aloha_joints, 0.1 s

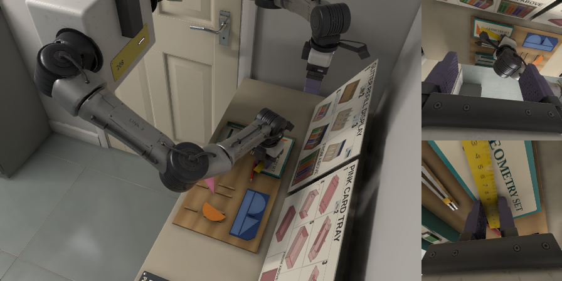R joints 62 10 -89 77 64 -80 -5, 514 15 29, 0 0 -100, 96 -28 0, 21. L joints 88 19 -73 76 84 -105 56, 606 84 350, 0 0 -100, 0 -100 0, 94. Torso joints 404. Base. Camera 663 -805 1048, -25 61 -75, 93 37 -1
[1.540, 0.329, -1.277, 1.323, 1.470, -1.839, 0.976, 1.00, 1.090, 0.183, -1.554, 1.348, 1.123, -1.403, -0.084, 0.23, 0.404, 0.000, 0.000, 0.000]

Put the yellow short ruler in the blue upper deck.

[1.541, 0.329, -1.277, 1.322, 1.470, -1.839, 0.976, 1.00, 1.098, 0.192, -1.546, 1.366, 1.130, -1.414, -0.081, 0.21, 0.404, 0.000, 0.000, 0.000]
